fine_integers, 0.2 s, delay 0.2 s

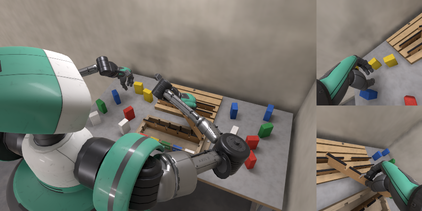R 486 -157 105, -1 0 -100, 72 -69 0, 2, tips 15 43 124, 24 59 126, 6 60 125, -10 40 62, -21 39 56. L 536 169 115, -1 0 -100, -100 0 1, 16, tips 15 -31 125, 24 -62 126, 6 -62 125, -10 -40 66, -22 -39 59. Base. Camera -146 -391 882, 59 34 -73, 42 -90 -8
48606,-15660,10455,-28888,-12263,79,163,1495,4251,12413,2391,5866,12552,611,5964,12524,-1004,3989,6197,-2081,3945,5593,53645,16933,11458,22147,-22158,-90,1617,1471,-3109,12462,2414,-6233,12566,615,-6218,12526,-986,-3983,6593,-2164,-3944,5933,0,0,0

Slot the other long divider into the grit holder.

48356,-15558,12136,-28852,-12549,216,0,1681,5313,12006,2274,5258,12348,570,5457,12332,-998,4078,5768,-2125,4050,5290,53645,16934,11457,22147,-22159,-90,1593,1458,-3120,12461,2412,-6239,12565,613,-6224,12524,-993,-4009,6533,-2112,-3960,5842,14,-16,-1
